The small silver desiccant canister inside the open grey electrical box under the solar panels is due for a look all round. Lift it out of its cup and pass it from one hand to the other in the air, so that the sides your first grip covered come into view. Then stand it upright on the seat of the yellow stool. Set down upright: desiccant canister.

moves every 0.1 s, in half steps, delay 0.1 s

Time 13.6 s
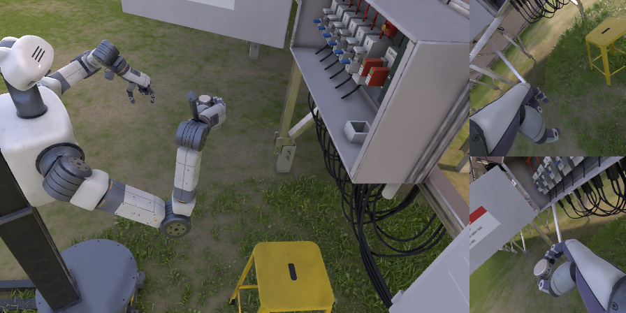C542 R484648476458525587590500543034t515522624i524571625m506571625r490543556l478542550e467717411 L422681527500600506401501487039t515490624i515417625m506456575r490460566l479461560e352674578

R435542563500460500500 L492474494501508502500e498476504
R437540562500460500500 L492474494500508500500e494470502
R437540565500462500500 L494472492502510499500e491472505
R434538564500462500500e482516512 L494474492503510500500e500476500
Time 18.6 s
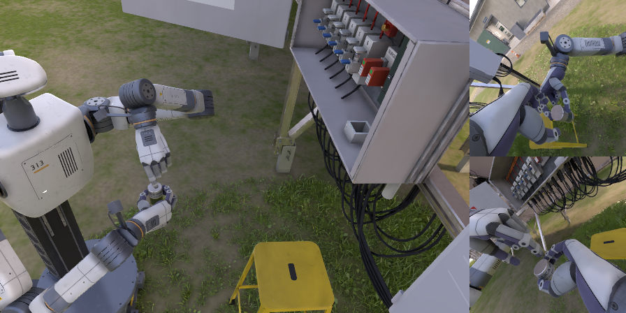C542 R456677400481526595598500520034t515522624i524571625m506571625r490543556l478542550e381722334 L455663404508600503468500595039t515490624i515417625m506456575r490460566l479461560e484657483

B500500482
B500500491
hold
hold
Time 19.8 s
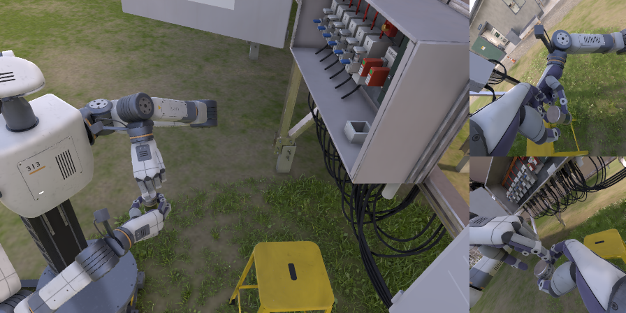C542 R454677396485526595599500516034t515522624i524571625m506571625r490543556l478542550e377722334 L453671397508600503472500596037t515489624i515418625m506456575r490460566l479461560e486662479

L500528497r500500499
L500514500t500496500i500504500
Lt500501500i500501500r500500501
Lt500501500m500500501
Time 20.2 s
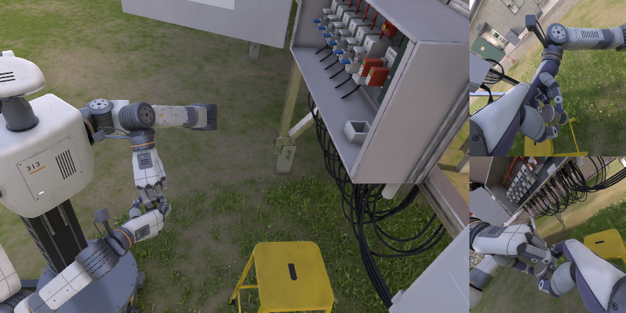C542 R454677396485526595599500516034t515522624i524571625m506571625r490543556l478542550e377722334 L453675397508600502473500596030t515484624i515423625m506456574r490460566l479461560e486664480

Lt500496500i500504500
hold
Lt500495500i500504500
Lt500496500i500504500
Lt500496500i500504500
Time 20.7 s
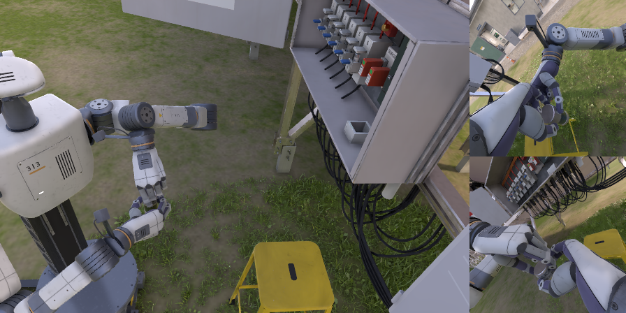C542 R454677396485526595599500516034t515522624i524571625m506571625r490543556l478542550e377722334 L454675397508600502473500596023t515479625i515427625m506457575r490460567l479461560e486664480

Lt501500500i500499500
Rt503517496 Lt500495499i500505499m500500499r500500499l500500499
Lt501489498i501510498m500500497r500500497l500500497
Lt501486497i501514497l501500497
Lt501486497m500500497r500500497
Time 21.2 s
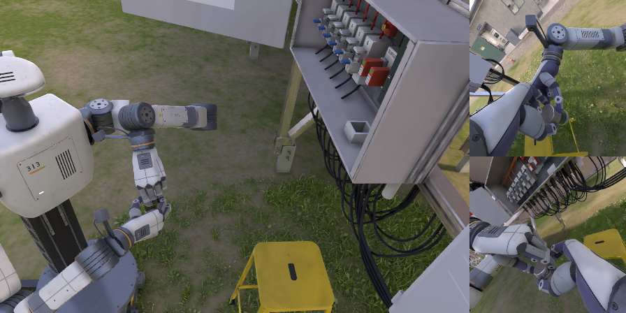C542 R454677396485526595599500516034t516522624i524571625m506571625r490543556l478542550e377722334 L454675397508600502473500596020t515478624i515429625m506456572r490460564l479461557e486664480

Lt501485497i501514497m500500497r500500497l501499498
Li502514497m500500497r500500497l501500498
Lm500500497r500500497l500500498
Rt501513498i500493499m500494498 Lm500500497r500500497l500500498
Rt500504500i500498500m500498500
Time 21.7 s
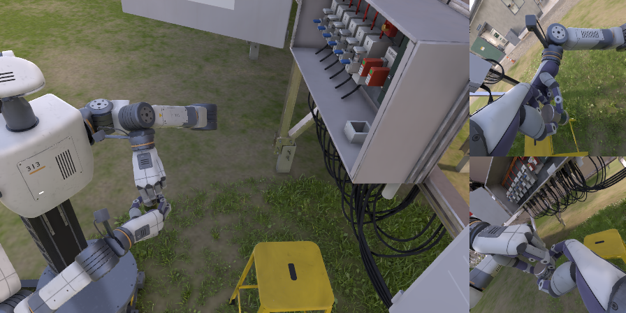C542 R454677396485526595599500516034t516522624i524571625m506571625r490543556l478542550e377722334 L454675397508600502473500596020t515478624i515429625m506456568r490460560l479460555e486664480

Rt500499500i500501500m500501500 Lm500500497r500499497l500499498
Rt500497500i500503500m500503500
Rt500496500i500505500m500505500
Rt500487500i500513500m500514500r500498504l500499504 Lm500499498r500499499l500499499
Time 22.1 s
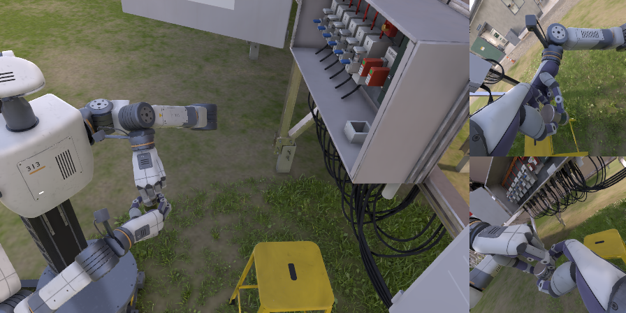C542 R454677396485526595599500516039t516519624i524574626m506573625r490543556l478542550e377722333 L453675397508600502473500596020t515478624i515429625m506456565r490459557l479459552e486664480

Rt500489500m500511500l500499503
Ri500507500r500498507l501498505
Rr500500504l501499502 Lr499499499
Rr500500504l500500502
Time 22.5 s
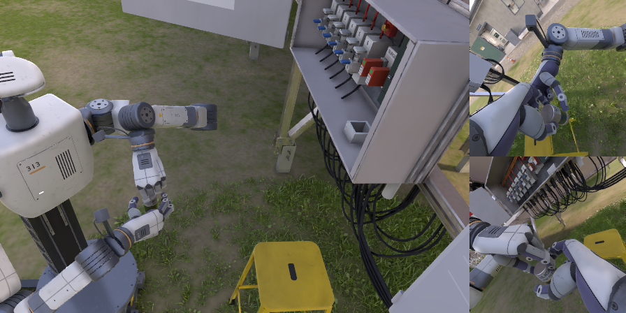C542 R454677396485526595599500516062t516508625i524586626m506585625r490541562l478540555e377722334 L454675397508600502473500596021t515478624i515429625m506455563r490459557l478458551e486664480

R500500497t499500500l500500502
R504502476r500500502
R508504450r500500502 L501504502
R512512420l500500502 L511520507502496499500
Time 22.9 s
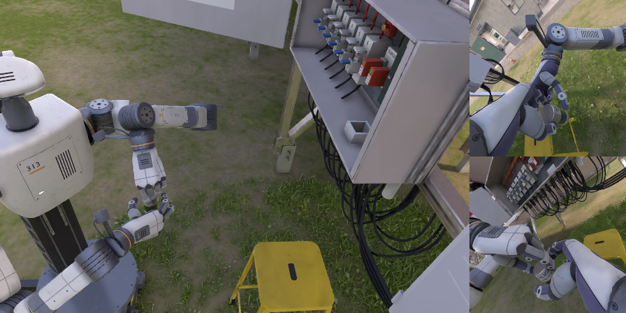C542 R455677393485526595599500516062t515508625i524586626m506585625r490541565l478540557e376721332 L454675397508600502473500596021t515478624i515429625m506455563r490458556l478458551e486664480

R515520405r500499501 L523538512502492499500
R514524416l501500501 L539558520500488500500
R510520443l501500501 L555570523498486501500
R504510473 L566576524500484500500
